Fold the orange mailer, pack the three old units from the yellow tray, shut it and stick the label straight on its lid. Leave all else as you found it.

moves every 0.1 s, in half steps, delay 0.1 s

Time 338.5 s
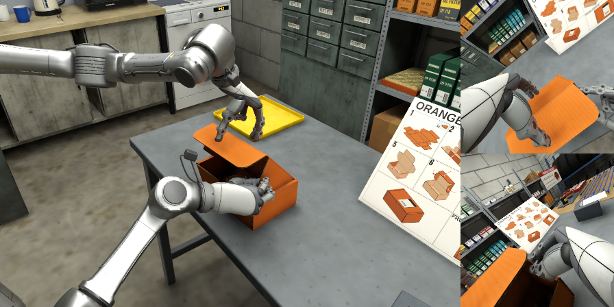C533 R516635423550535579585500447000t517540635i526555636m507554634r489546560e415650336 L502617447479596485421474444090t510502634i526396636m507396636r489457571e413581477

Rt502525490 L488498496500490500500e502492502
Rt502525490
Rt502525490
Rt502525490m500499499
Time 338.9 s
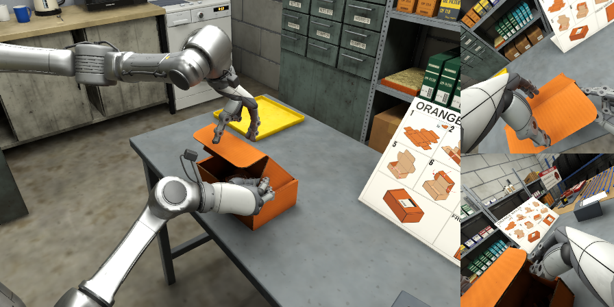C533 R516635423550535579585500447000t517540635i526555636m507554633r489546560e415650336 L501617446480596483425474439090t510502634i526396636m507396636r489457571e413580478

Rt502525490
Rt501513496i498491497m500499500 L498500502498500502500
R496498497t500499500i500499500m500499500 L500504502e502492498
Ri500501500m500501500 L501508504497500504500e505486497
R494498499 L503510506495500505500e505484495
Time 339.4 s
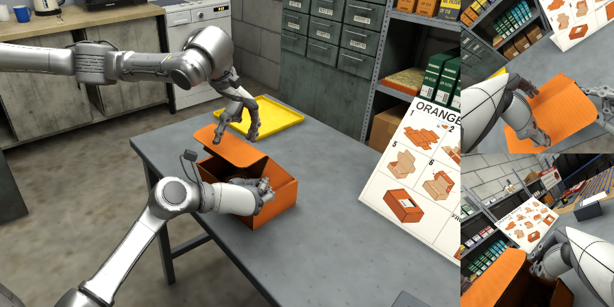C533 R516635423550535579585500447001t516537635i526555636m507554634r489546560e415650335 L501618447478596482426471440090t510502634i526396636m507396636r489457571e413579478

R492496497t500501499i500504501m500502500 L503510506493500505500e505488493
R491496495t500500499i500503500m500502500 L501508506495500505500
R487492490t500497499i500506500m500505500r500500501 L497504504
R480488481t499494499i500509497m500509501r500498505
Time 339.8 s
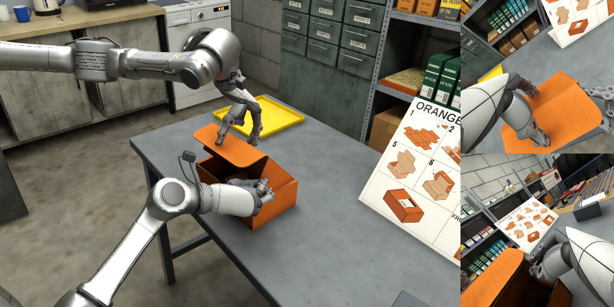C533 R515635421550535579585500447005t516536634i525557637m507557633r489546560e414650334 L502620447474594479427466441090t510502634i526396636m507396636r489457571e414577477

R474482470t499492500i500514498m500510502r500497507
R469476461t499497500i500510500m500508502r500498507e489498462
R468476455t500501500i500504501r500499506e488496456 L498500502t500500499
R468476453r500500504e486496456
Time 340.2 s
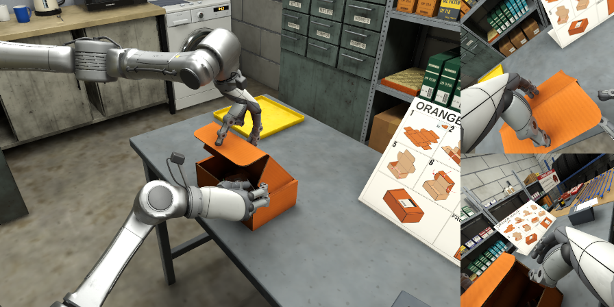C533 R509631413550535580585500447022t515530634i525569635m507568635r489543569e411650326 L502620447474594479427467441091t510503634i526396636m507396636r489457571e414577477

R471480460t500502500e487498464
R478482473e491498475
R486488486e498498486
R493494495 Lt500500501
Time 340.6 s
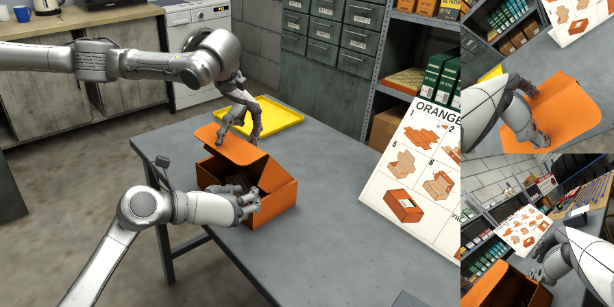C533 R505627407550535580585500447020t516532634i525569635m507569636r489543571e409650319 L502620447474594479427467441091t510503633i526396636m507396636r489457571e414577477

L496498499
hold
Lt500499500
hold
L496500501500500498500i500501500m500501500
L494504499507498491500t501497500i500505500m500504500
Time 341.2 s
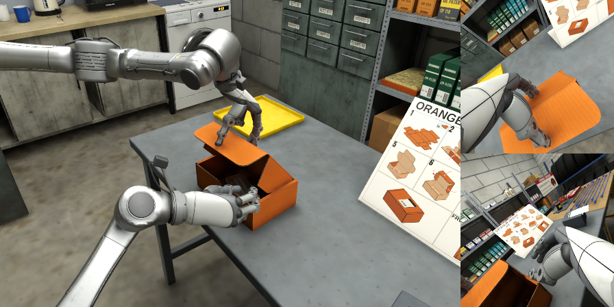C533 R504627406550535580585500447020t516532634i525569635m507569636r489543571e408650319 L502620447474594479427467441091t510503634i526396636m507396636r489457571e414577477

L490510497515498482500t501493500i500508500m500508500
L487514494519500478500t502490500i500509500m500510500
L489514494519500476500t502489500i500499500m500501500
L491516495517500478500t500496500i500501500m500501499
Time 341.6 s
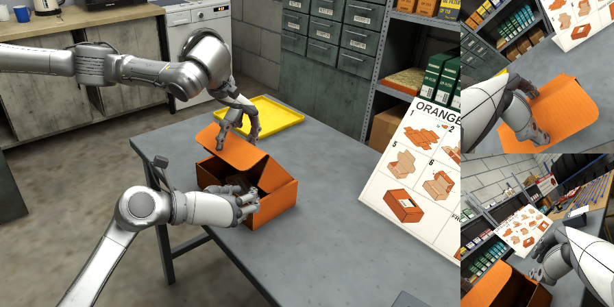C533 R504627406550535580585500447020t516532634i525569635m507569636r489543571e408650319 L502622447485598488424480438079t511498634i526403635m507402636r489457571e412582480

L493516495515500480500t499496500i500503500m500502499r500499498
L494518497515500482500t499495500i500507500m500507499
L496516499514500484500t499493500m500505500r500500497
L498516502512500486500t499492500i500504500m500504500r500500498
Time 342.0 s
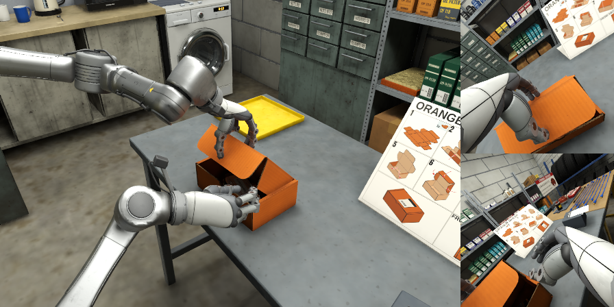C533 R504627406550535580585500447020t516532634i525569635m507569636r489543571e409650319 L501626446501600501423502437071t511493634i526406635m507406635r489456569e409588483

L498516502510500487500t499491500i500504500m500503500
L500516502508500489500t499492500i500504500m500503500e495508503
L500514502507500491500t499492500i500504500m500503500
L499514504507500493500t498493500
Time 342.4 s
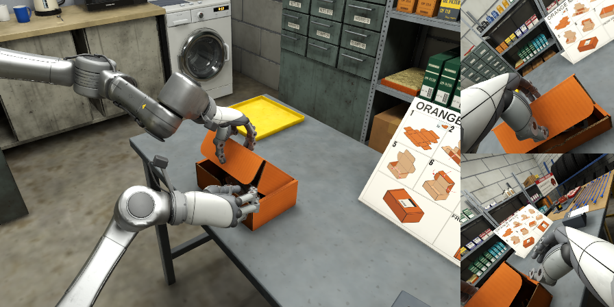C533 R504627406550535580585500447020t516532634i525569635m507569636r489543571e409650319 L501628447511599508423513437064t512489634i526409635m507409635r489456568e408590484

L499512504505500493500t498494499
L499512504505500495500t498492499i500503500m500503500
L501512504503500496500t498492499i500503500
Lt498491499i500503500m500503500
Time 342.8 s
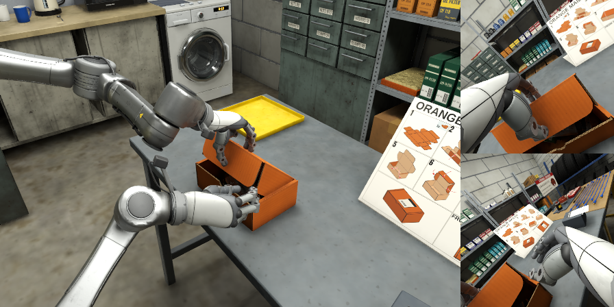C533 R504627406550535580585500447020t516532634i525569635m507569636r489543571e409650319 L502630447515598512424519438061t512488634i526411635m507411635r489456567e407591484

L499506504500500498500t498491499i500503500
Lt497491500i500503500
Lt497492500
Lt497493499
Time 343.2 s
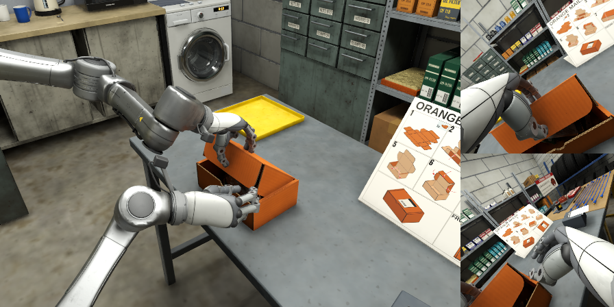C533 R504627406550535580585500447020t516532634i525569635m507569636r489543571e409650319 L502630447517598513424521438058t513486634i526413635m507413635r489456567e407592484

Lt496493499
Lt496493499
L502506502500500498500t496493499
L502506502502502498500t496493499
Lt496492499i500504500m500503500
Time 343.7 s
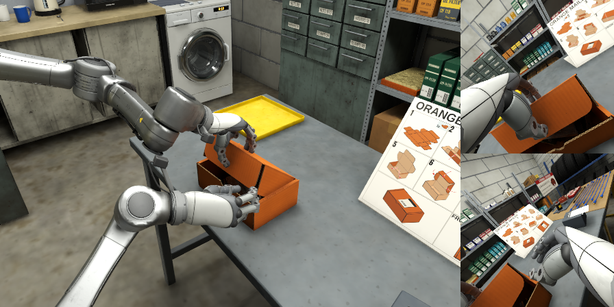C533 R504627406550535580585500447020t516532634i525569635m507569636r489543571e409650319 L502631447518597514424523439057t513486634i526413635m507413635r489456567e407592484

L499504504500500500500t496492499
Lt496492499
Lt496492499i500503500
L499502504t498495500i500502500m500501500
L499498504t499499500i500501500
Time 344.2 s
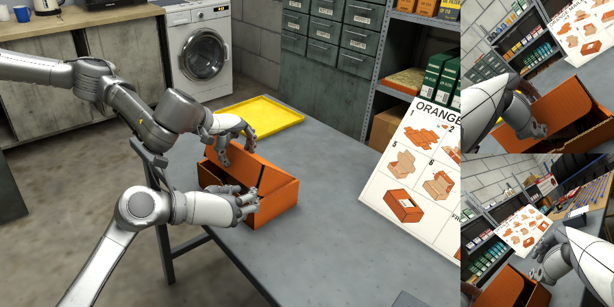C533 R504627406550535580585500447020t516532634i525569635m507569636r489543571e409650319 L503631447518597515424523439056t513486634i526414635m507414635r489456567e407592484

L499492504t500501500i500499500m500499500
L499484504
L499478504498500502500t500499500i500498500m500498500r500500499
L497476504493500507500t500499500i500498500m500498500
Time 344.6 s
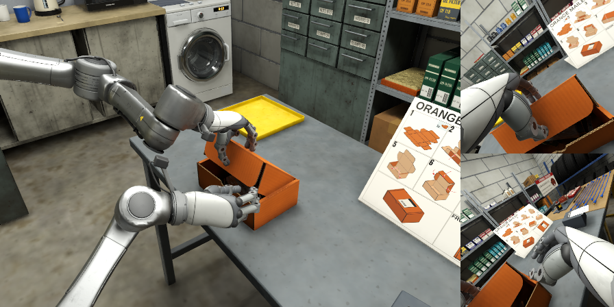C533 R505627406550535580585500447020t516532634i525569635m507569636r489543571e409650319 L503629448517597514424522439060t512489634i526413635m507413635r489456567e407591484

L496474501488500513500t500502500i500496500m500496500
L494472497485500520500t499506500i500492500m500493500r500500502
L491470495483500524500t498510500i500490500m500490501r500500503
L489470494481500524500t498512500i500489500m500489501r500500503e511468493
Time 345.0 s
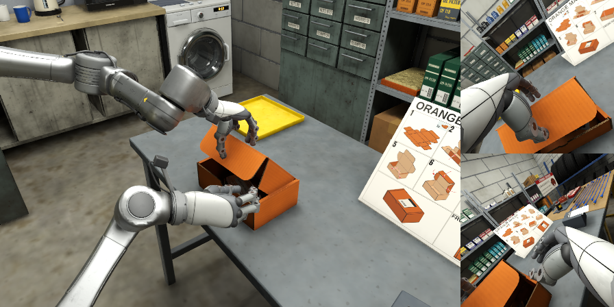C533 R504627406550535580585500447020t516532634i525569635m507569636r489543571e409650319 L502623447506600505423508437071t511494634i526406635m507407635r489456568e409587484

L490474497481500522500t498513499i500491500m500491500r500500502
L492478497486500516500t499505500r500500502
L492486497490502511500t500499500
Lm500499500
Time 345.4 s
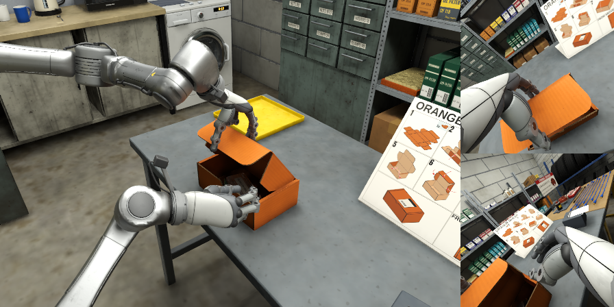C533 R504627407550535580585500447020t516532634i525569635m507569636r489543571e408650319 L500619445492599493423489437095t509506633i526395635m507395635r489456571e411582483

Lt500497500
Lt500499500
hold
L498498502
L501498504497500504500i499501500
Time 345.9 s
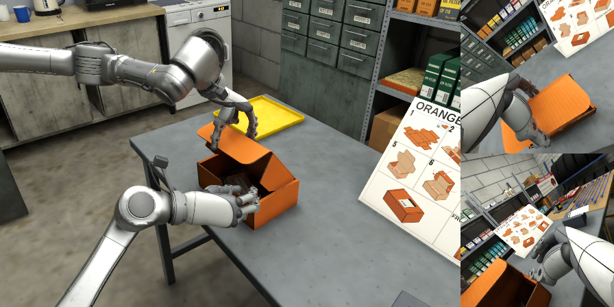C533 R504627406550535580585500447020t516532634i525569635m507569636r489543571e408650319 L500619445490599492423487438092t510503634i526395635m507395635r489456571e411581483

L507498507493500509500
L513498510488500514500
L516500514485498518500
L516500514483500518500
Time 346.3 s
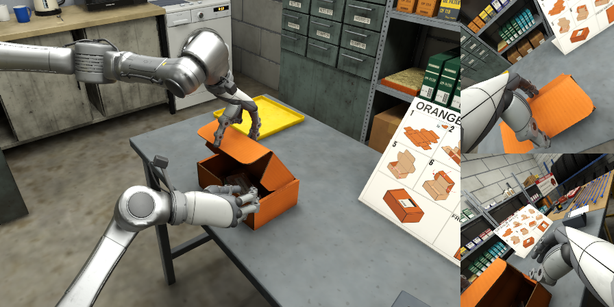C533 R504627406550535580585500447020t516532634i525569635m507569636r489543571e408650319 L502619447480597484425474439092t510503634i525395635m507395635r489456571e413578479

L514498514486500516500i501500500
L511498512490500513500
L505498507493500507500
hold
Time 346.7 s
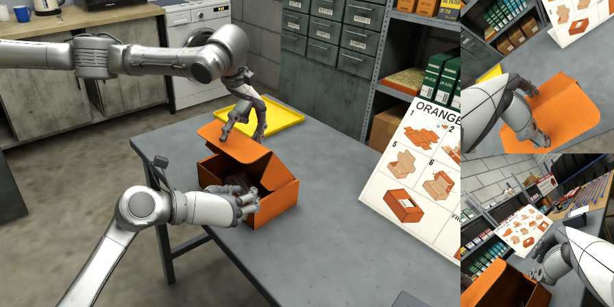C533 R505627406550535580585500447020t516532634i525569635m507569636r489543571e408650319 L505619449470592476428462442092t510503634i526396635m507395635r489456571e416573472

hold
L495498503
hold
L494500499503500496500t500497500i500503500m500503500
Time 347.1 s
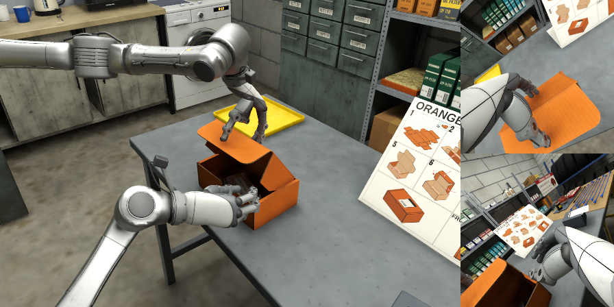C533 R504627407550535580585500447020t516532634i525569635m507569636r489543571e408650319 L505619449470592476428462442092t510503634i526396635m507395635r489456571e416573472

L490506497510500489500t501494500i500506500m500506500
L487510494517500480500t501491500i500509500m500509500
L485512492519500476500t502490500i500510500m500510500
L487516492517500476500t500498500i500510500m500511500
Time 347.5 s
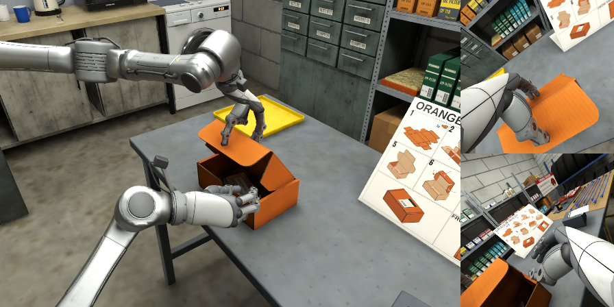C533 R504627406550535580585500447020t516532634i525569635m507569636r489543571e408650319 L504620448480597484425474439077t511496634i526404635m507403635r489456571e414577477

L489518492517500478500t500498500i500501500m500506500
L491518495517500480500t500491500i499501500m500501500r500500499e490522515
L493518495515500482500t501489500i499501500m500497500r500500498e490518513
L494518497513500482500t501488500i500504500m499500500r500500497
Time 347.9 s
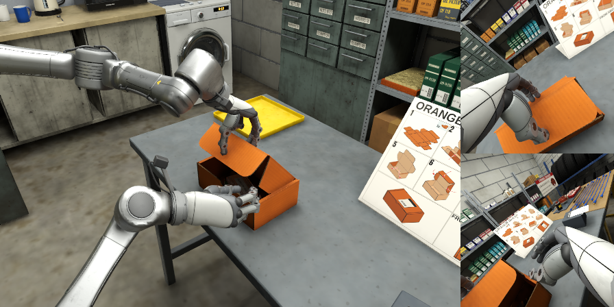C533 R504627406550535580585500447020t516532634i525569635m507569636r489543571e409650319 L503625447497600498422497437067t512491634i525408635m507408635r489456570e410585482

L496518499512500484500t500492500i500505500m500504500
L496518499512500487500t500493500i500505500m500505500r500500498
L498516502510500489500t499493500i500505500m500504500
L498516502507500491500t499492500
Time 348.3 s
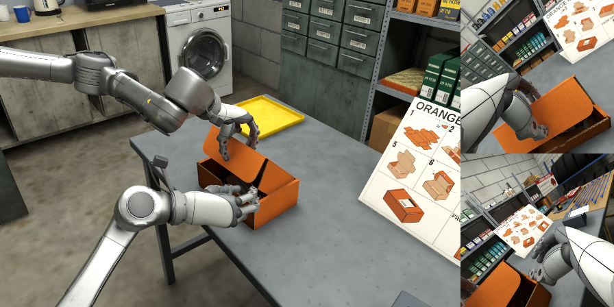C533 R504627406550535580585500447020t516532634i525569635m507569636r489543571e409650319 L503627447508599506422510438060t512488634i525412635m507412635r489456568e409588484

L498516502507500491500t499492500
L498514500507498491500t499493499
L498512500505500493500t499494499m500501500
L498512500505500495500t499492499i500504500m500503500
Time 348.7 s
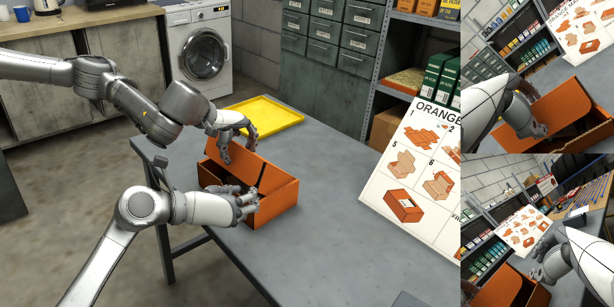C533 R504627406550535580585500447020t516532634i525569635m507569636r489543571e409650319 L503630447514598511424518438056t513485634i526413635m507412635r489456567e408590484

Lt498493500r500500499
Lt498493500
L500504502500500500500t498493499
Lt498493499r500499499
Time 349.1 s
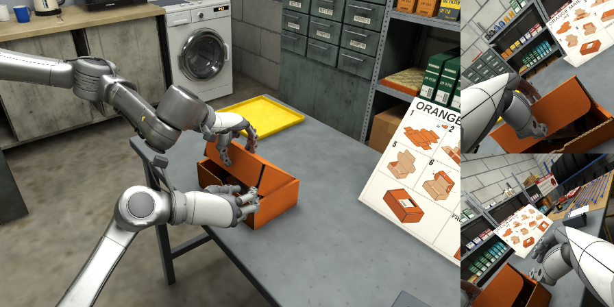C533 R504627406550535580585500447020t516532634i525569635m507569636r489543571e409650319 L503630447516598513424521439054t513485634i526415635m507414635r489456566e408591484

L498504502t497493499r500499498
L498506502500500498500t497496499i500501500m501500500r500499498
L494514499505500493500t498497500
L489522494512500487500t498497500i501500500m500499500
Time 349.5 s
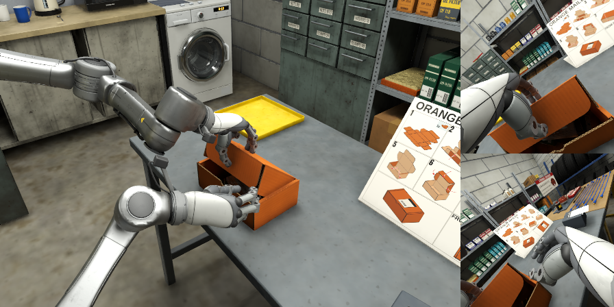C533 R504627406550535580585500447020t516532634i525569635m507569636r489543571e409650319 L503631447519597515424524439055t513485634i526415635m507414635r489455564e407593484

L487530492517500480500t498497500r500501501
L487534492519500476500t498495499i500501500e491526493
L487532492517500480500t498493499i499502500m500501500e493522491
L491524495512500486500t498492499i499503500m500502500r500499499e495518489
